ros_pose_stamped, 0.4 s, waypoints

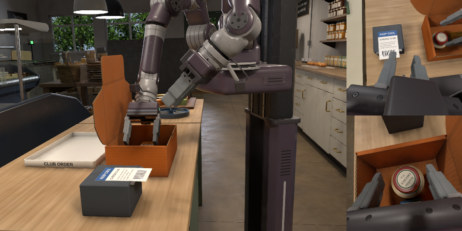R 355 171 89, 21 65 -73, 95 -30 0, 78. L 294 378 238, 64 -30 -71, -53 -84 -12, 30. Base. Camera 420 1082 351, -18 -96 -21, -98 19 -3
right_pose: {position: {x: 0.3554, y: 0.1710, z: 0.0894}, orientation: {x: -0.750, y: -0.550, z: -0.297, w: 0.217}}
right_gripper: {position: 0.0777}
left_pose: {position: {x: 0.2935, y: 0.3777, z: 0.2383}, orientation: {x: 0.881, y: -0.278, z: 0.379, w: 0.049}}
left_gripper: {position: 0.0302}
base: {forward: 0.0000, left: 0.0000, turn_left: 0.000}

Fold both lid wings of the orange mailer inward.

right_pose: {position: {x: 0.3525, y: 0.1612, z: 0.1351}, orientation: {x: -0.749, y: -0.550, z: -0.297, w: 0.218}}
left_pose: {position: {x: 0.2933, y: 0.3777, z: 0.2384}, orientation: {x: 0.881, y: -0.278, z: 0.379, w: 0.049}}
base: {forward: 0.0001, left: -0.0002, turn_left: 0.000}
